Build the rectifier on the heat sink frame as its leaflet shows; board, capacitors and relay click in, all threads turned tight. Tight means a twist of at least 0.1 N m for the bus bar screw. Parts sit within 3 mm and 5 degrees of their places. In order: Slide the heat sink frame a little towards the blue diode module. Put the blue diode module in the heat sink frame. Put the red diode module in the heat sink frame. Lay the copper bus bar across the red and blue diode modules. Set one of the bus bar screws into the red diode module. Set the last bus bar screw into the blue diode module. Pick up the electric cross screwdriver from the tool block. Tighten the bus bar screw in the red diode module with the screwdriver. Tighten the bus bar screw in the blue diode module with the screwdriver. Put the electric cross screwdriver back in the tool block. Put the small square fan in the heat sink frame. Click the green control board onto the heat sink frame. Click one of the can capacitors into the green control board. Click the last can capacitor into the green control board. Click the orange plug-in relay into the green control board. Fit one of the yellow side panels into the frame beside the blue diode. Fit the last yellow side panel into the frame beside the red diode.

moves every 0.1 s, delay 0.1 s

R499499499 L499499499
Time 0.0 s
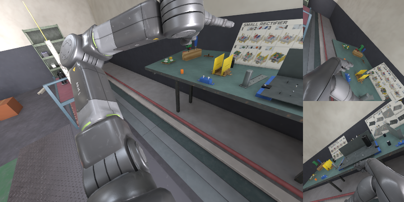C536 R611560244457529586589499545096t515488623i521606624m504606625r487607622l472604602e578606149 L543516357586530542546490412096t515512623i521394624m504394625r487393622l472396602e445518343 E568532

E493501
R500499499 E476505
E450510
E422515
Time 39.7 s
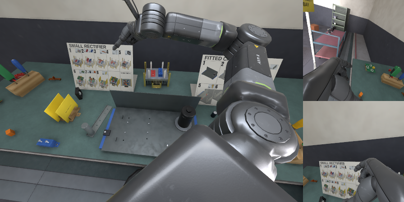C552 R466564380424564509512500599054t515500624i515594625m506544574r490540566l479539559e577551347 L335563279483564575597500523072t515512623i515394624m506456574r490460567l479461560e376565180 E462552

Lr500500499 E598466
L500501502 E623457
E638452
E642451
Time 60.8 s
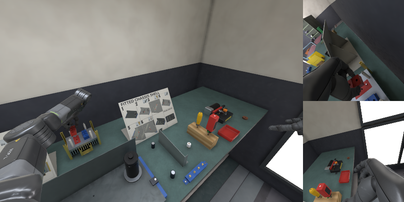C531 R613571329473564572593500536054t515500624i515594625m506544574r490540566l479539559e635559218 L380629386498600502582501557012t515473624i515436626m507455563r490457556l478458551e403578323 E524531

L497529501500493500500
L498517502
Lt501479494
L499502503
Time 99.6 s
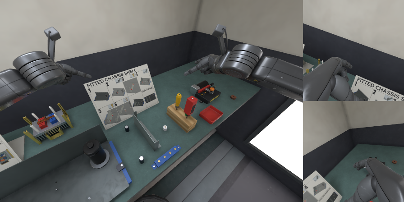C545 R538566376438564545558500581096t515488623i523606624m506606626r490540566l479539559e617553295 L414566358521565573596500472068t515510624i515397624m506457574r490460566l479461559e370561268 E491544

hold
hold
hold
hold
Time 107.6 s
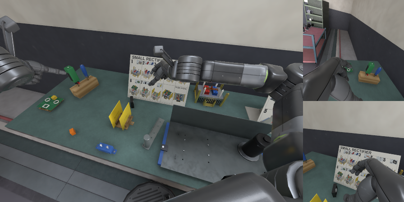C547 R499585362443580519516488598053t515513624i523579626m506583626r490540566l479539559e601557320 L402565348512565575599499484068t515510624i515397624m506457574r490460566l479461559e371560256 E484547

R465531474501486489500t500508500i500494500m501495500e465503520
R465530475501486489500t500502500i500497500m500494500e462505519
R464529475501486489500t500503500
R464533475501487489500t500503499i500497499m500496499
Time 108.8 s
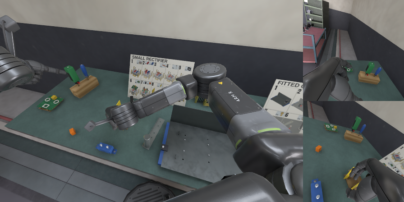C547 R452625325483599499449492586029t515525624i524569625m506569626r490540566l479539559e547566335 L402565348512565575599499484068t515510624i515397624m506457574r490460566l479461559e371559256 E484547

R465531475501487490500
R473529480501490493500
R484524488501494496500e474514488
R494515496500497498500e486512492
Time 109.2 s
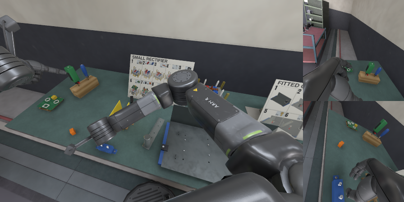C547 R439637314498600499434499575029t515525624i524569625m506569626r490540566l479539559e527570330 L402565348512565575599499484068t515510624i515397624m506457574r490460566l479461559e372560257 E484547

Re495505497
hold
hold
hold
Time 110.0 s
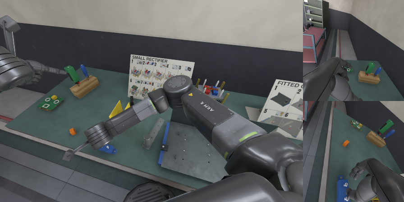C547 R437641313500600500432500573029t515525624i524569625m506569626r490540566l479539559e525573328 L402565348513565575599499484068t515510624i515397624m506457574r490460566l479461559e372560257 E484547

hold
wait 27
R500507501e496506497
R500513501e496513495
R500515501e497516494
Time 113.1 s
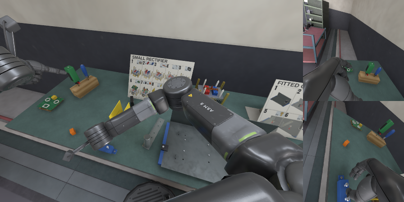C547 R437642313500600500432500573029t515525624i524569625m506569626r490540566l479539559e525574328 L402565348512565575599499484068t515510624i515397624m506457574r490460566l479461559e372560257 E484547

R500513502501500500500e497515494
R500512501e497515494
R500510501e498513495
R501506502
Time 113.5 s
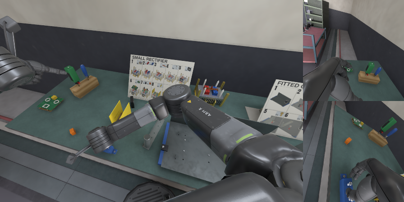C547 R436647313500600500432500573029t515525624i524569625m506569626r490540566l479539559e526581326 L402565348513565575599499484068t515510624i515397624m506457574r490460566l479461559e372560257 E484547

hold
hold
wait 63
Rt500503500i500498500m500497500 Lt500495501i500507501
Rt500505500i500496500m500494500 Lt500493501i500509501
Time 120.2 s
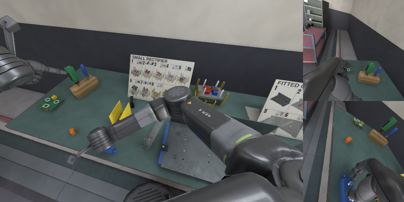C547 R437648313500600501432500573029t515525624i524569625m506569626r490540566l479539559e526583326 L402565348512565575599499484068t515510624i515397624m506457574r490460566l479461559e372560257 E484547

Li500508501
Rt500504500i500496500m500494500 Lt500496500
Rt500504500i500496500m500494500 Lt500496500
Rt500504500i500496500m500494500 Lt500501500i500501500
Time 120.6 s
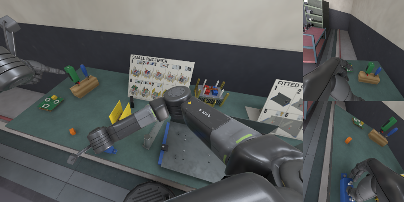C547 R437648313500600501432500573017t515530624i524564625m506562626r490540566l479539559e526583326 L402565348512565575599499484056t515502625i515406626m506457574r490460566l479461559e372560257 E484547

Rt499504500i500496500m500494499 Lt500501500i500502500m500500499l500499500
Rt499504500i500496500m500494499 Lt500499500i501500500m501500500
Rt500504500i500496500m500495500 Lt500498500m500500499
Ri500495500m500495500 Li500499500m500500499r500500499l500500499
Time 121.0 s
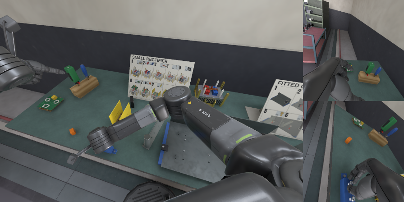C547 R437648313500600501432500573007t515535624i524559625m506554625r490540566l479539559e526583326 L402565348513565575599499484054t515501625i515407626m506457574r490460566l479461559e372560257 E484547

Rt500499500i500495500m500501500 Li499500500
Ri500495500 Lm500500501r500500501l500500501
R500499501t500503499i500500499m500499499 Li500501500m500500501r500500501l500500501
R500486501r500500499l500501499 Lm501500500r499500500l501500500
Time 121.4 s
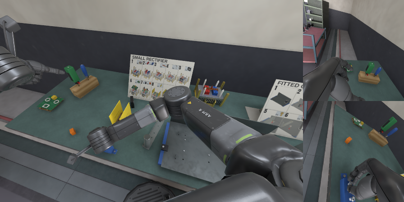C547 R437648313500600501432500573005t515534625i524554626m506554625r490540566l479539559e526583326 L402565348513565575599499484054t515501625i515407626m506457574r490460566l479461559e372560257 E484547

R501471501 Lm500500499r500500499
R503462503m500498500 Ll500500499
R507459505499502500500r500500499 Lm500500499r500500499l500500499
R515461510499504500500m500499500
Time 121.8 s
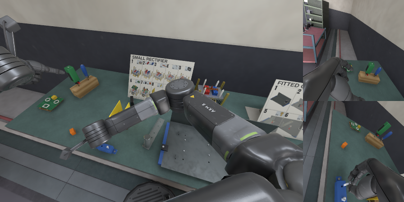C547 R437634313500600501432500574004t515536624i524557625m506552625r490540565l478540558e527576328 L402565348513565575599499484053t515501625i515408626m506457573r490460565l479461559e372560257 E484547

R524465516500505500500
R534476522500507500500e526487509
R540486525500508500500
R545493527499509500500
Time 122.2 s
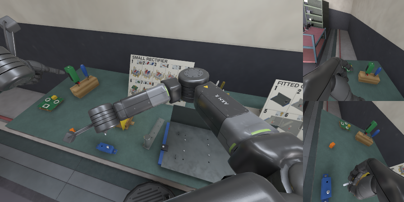C547 R449621320500600500439499579004t515536624i524557625m506552626r490540564l478540558e536568333 L402565348513565575599499484053t515501625i515408626m506457572r490460564l479461558e372560257 E484547

R546496528499510499500
R546498528500510499500
R545498528500510500500
R546498529500510500500
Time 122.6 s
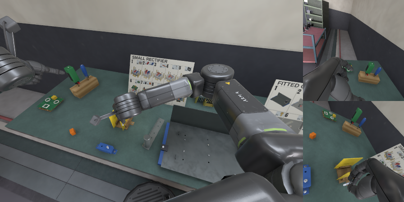C547 R469619332500600500451500587004t515536624i524557625m506552626r490540564l478540558e555566335 L402565348513565575599499484053t515501625i515408626m506457572r490460564l479461558e371560256 E484547

R546498528500510500500
R546498528500510499500
R547497528500510499500
R546497528500509500500
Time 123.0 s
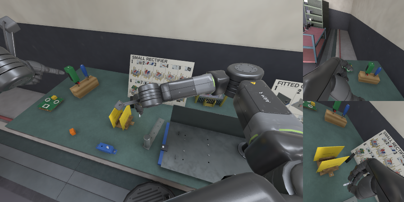C547 R489617343500600500465500594004t515536624i524557625m506552626r490540564l478540558e574564332 L402565348513565575599499484053t515501625i515408626m506457572r490460564l479461558e371560256 E484547

R546498528499509500500
R546498528499510500500
R545498528500510499500
R545498528500510499500
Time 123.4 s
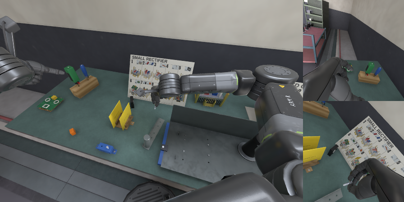C547 R508615355500600500479500598004t515536624i524557625m506552626r490540564l478540558e591561326 L402565348513565575599499484053t515501625i515408626m506457572r490460564l479461558e371560256 E484547

R546498528500510500500
R547498528500510500500
R546498528500510500500
R546498529500510500500
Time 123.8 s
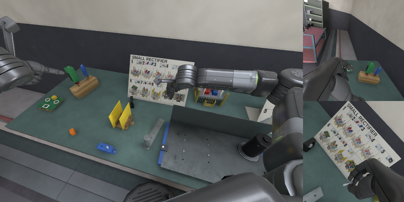C547 R528614367500600500494500600004t515536624i524557625m506552626r490540564l478540558e604560318 L402565348513565575599499484053t515501625i515408626m506457572r490460564l479461558e371560256 E484547

R546498528500510500500
R547498528500510499500
R546498529501510499500
R545498528500509500500
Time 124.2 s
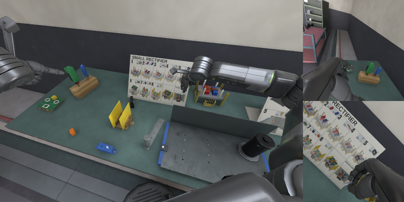C547 R548612378501600500509500600004t515536624i524557625m506552626r490540564l478540558e611559311 L402565348513565575599499484053t515501625i515408626m506457572r490460564l479461558e371560256 E484547

R546498528500509500500
R547498528500510500500
R546499528500510500500
R546498528501510500500
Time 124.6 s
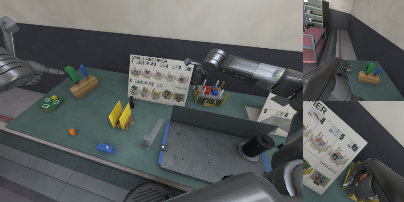C547 R568610390500600499524501597004t515536624i524557625m506552626r490540564l478540558e614558308 L402565348512565575599499484053t515501625i515408626m506457572r490460564l479461558e371560256 E484547

R546499528500510499500e502495498
R546501528500510499500e499496501
R544505527501509500500e498499503
R535519522500507500500
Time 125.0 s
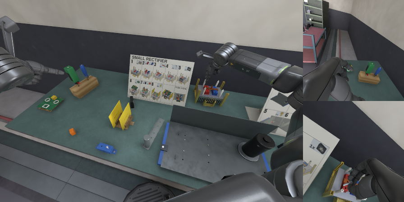C547 R588609401500600499538500592004t515536624i524557625m506552626r490540564l478540558e613558309 L402565348512565575599499484053t515501625i515408626m506457572r490460564l479461558e371560256 E484547

R525531516500505500500
R514534509500503499500
R505529504
R501519502
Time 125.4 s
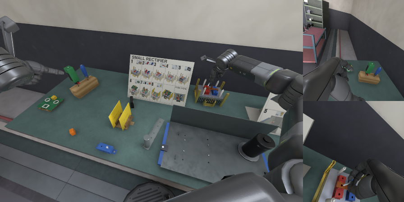C547 R597621406501600499544501590004t515536624i524557625m506552626r490540564l478540558e610561312 L402565348512565575599499484053t515501625i515408626m506457572r490460564l479461558e371560256 E484547

R500510502
hold
hold
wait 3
R501503503 L502501502
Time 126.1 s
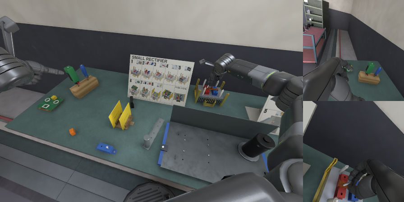C547 R597624407501600499544500590004t515536624i524557625m506552626r490540564l478540558e609563312 L402565348512565575599499484053t515501625i515408626m506457572r490460564l479461558e371560256 E484547

L504501502
hold
hold
hold
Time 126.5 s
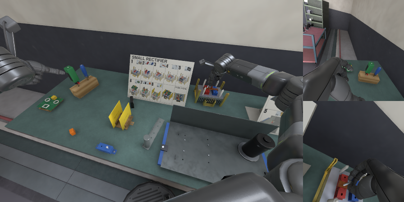C547 R597624407501600499544500590004t515536624i524557625m506552626r490540564l478540558e609563312 L403565348512565575599499484053t515501625i515408626m506457572r490460564l479461558e371560256 E484547

R501503502
R502503502501501499500
R502504503501501498500
R502504503500500498500
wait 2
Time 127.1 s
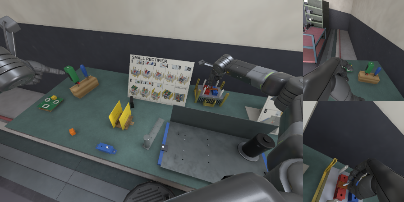C547 R597625407503600500544498590004t515536624i524557625m506552626r490540564l478540558e609563313 L403565348512565575599499484053t515501625i515408626m506457572r490460564l479461558e371560256 E484547

L501501502
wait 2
R501503502500500499500
hold
R500504501
R500505501
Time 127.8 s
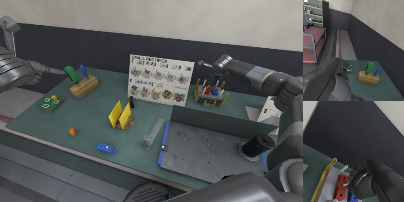C547 R598625407505600501544497590004t515536624i524557625m506552626r490540564l478540558e609563313 L403565348512565575599499484053t515501625i515408626m506457572r490460564l479461558e371560256 E484547

R501505502
R501505502
R501504502
hold
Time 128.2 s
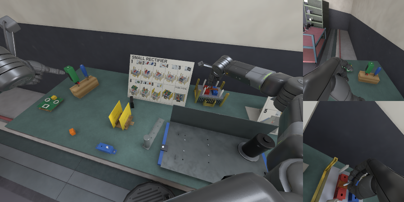C547 R597626407505600501544498590004t515536624i524557625m506552626r490540564l478540558e609563313 L403565348513565575599499484053t515501625i515408626m506457572r490460564l479461558e371560256 E484547

hold
R501505502
R500509502
R500512502
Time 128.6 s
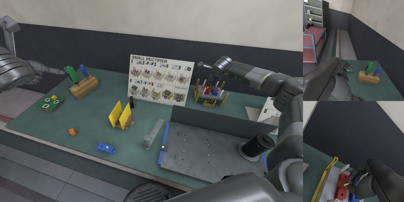C547 R597627407505600501544498590004t515536624i524557625m506552626r490540564l478540558e609564313 L403565348513565575599499484053t515501625i515408626m506457572r490460564l479461558e371560256 E484547

R501514502
R501514502
R501512502
R501508502
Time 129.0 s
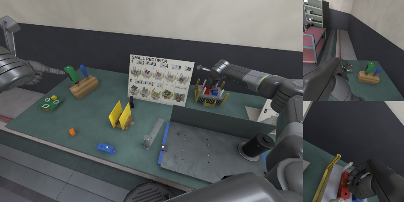C547 R597632407505600500544498590004t515536624i524557625m506552626r490540564l478540558e608565313 L403565348512565575599499484053t515501625i515408626m506457572r490460564l479461558e371560256 E484547

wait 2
Rt500501500
R501504502t500499500
Ri500501500m500501500
R501503501500501501500t500498500i500502500m500502500
Rt500498500i500504500m500503500
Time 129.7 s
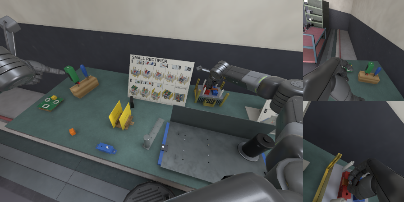C547 R597633407505600501544497590005t515535625i524556625m506552625r490540564l478540558e608566314 L403565348512565575599499484053t515501625i515408626m506457572r490460564l479461558e371560257 E484547

Rt500497500i500504500m500504500
R501502502t500492500i500511501m500514500r500500501
R501499502t500491500i500515501m500518500l500500501
R501487502t500494500i500510500m500515500
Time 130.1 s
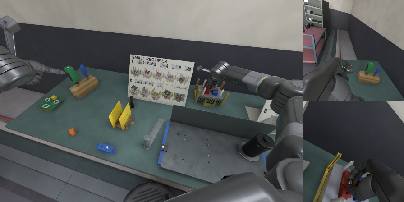C547 R597633407504600501545498589014t515531625i524562625m506558625r490540565l478540558e608566313 L403565348513565575599499484053t515501625i515408626m506457572r490460564l479461558e371560256 E484547

R501472502i500501500m500505500r500500501
R501463502m500499500
R498459500500499500500
R491460496499498500500
